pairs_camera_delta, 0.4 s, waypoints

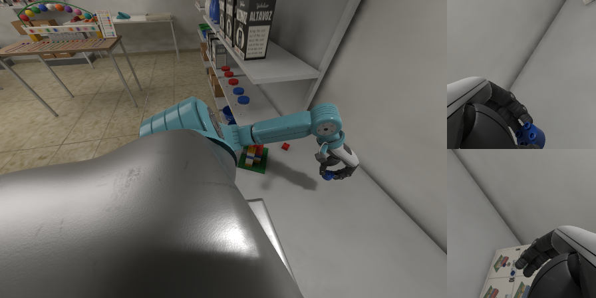R 449 446 68, 0 66 75, 88 -36 32, 51, tips 15 14 124, 21 80 125, 4 79 125. L 359 83 505, 0 66 75, -98 -16 15, 24, tips 15 -28 124, 24 -66 125, 6 -66 125. Base. Head 78 49. Camera 583, 0 -66 -75

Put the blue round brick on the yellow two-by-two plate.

R: position x=+0 y=+0 z=+0 rotation rx=-0.1 ry=+0.0 rz=+0.0 grip=+1 thumb thumb_x=+0 thumb_y=-1 thumb_z=+0 index index_x=+0 index_y=+0 index_z=+0 middle middle_x=+0 middle_y=+0 middle_z=+0 | L: position x=-89 y=-46 z=+31 rotation rx=+0.2 ry=+0.8 rz=+1.8 grip=-14 thumb thumb_x=+2 thumb_y=-26 thumb_z=-9 index index_x=-2 index_y=+13 index_z=-4 middle middle_x=+0 middle_y=+12 middle_z=-5 | base forward=+0 left=+0 turn_left=+0.0
